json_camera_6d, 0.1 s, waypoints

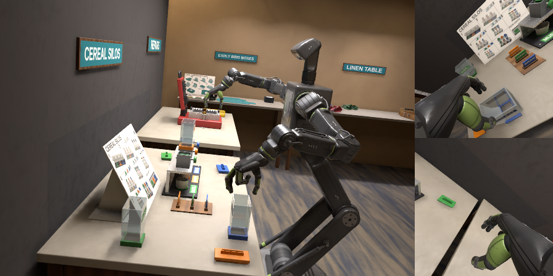R 37 -193 2259, -9 97 23, -99 -10 3, 67, tips 15 5 124, 24 88 125, 6 88 125, -10 40 66, -21 39 59. L 120 173 1255, -10 97 21, 100 10 0, 64, tips 15 -8 124, 24 -87 125, 6 -87 125, -10 -40 66, -22 -39 59. Base. Camera 605, 10 -97 -22
{"right": {"position": [0.037, -0.193, 2.259], "rotation": [-0.051, 0.225, -0.973, -0.995, -0.098, 0.030], "gripper": 0.067, "thumb": [0.015, 0.005, 0.124], "index": [0.024, 0.088, 0.125], "middle": [0.006, 0.088, 0.125], "ring": [-0.010, 0.040, 0.066], "little": [-0.021, 0.039, 0.059]}, "left": {"position": [0.120, 0.173, 1.255], "rotation": [0.021, -0.208, 0.978, 0.995, 0.100, 0.000], "gripper": 0.064, "thumb": [0.015, -0.008, 0.124], "index": [0.024, -0.087, 0.125], "middle": [0.006, -0.087, 0.125], "ring": [-0.010, -0.040, 0.066], "little": [-0.022, -0.039, 0.059]}, "base": [0.000, 0.000, 0.000]}

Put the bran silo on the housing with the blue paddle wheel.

{"right": {"position": [0.037, -0.193, 2.259], "rotation": [-0.052, 0.225, -0.973, -0.994, -0.108, 0.028], "gripper": 0.067, "thumb": [0.015, 0.005, 0.124], "index": [0.024, 0.088, 0.125], "middle": [0.006, 0.088, 0.125], "ring": [-0.010, 0.040, 0.066], "little": [-0.021, 0.039, 0.059]}, "left": {"position": [0.118, 0.190, 1.269], "rotation": [0.021, -0.210, 0.978, 0.995, 0.096, -0.001], "gripper": 0.064, "thumb": [0.014, -0.007, 0.124], "index": [0.024, -0.087, 0.125], "middle": [0.006, -0.087, 0.125], "ring": [-0.010, -0.040, 0.066], "little": [-0.021, -0.039, 0.060]}, "base": [0.000, -0.001, 0.000]}
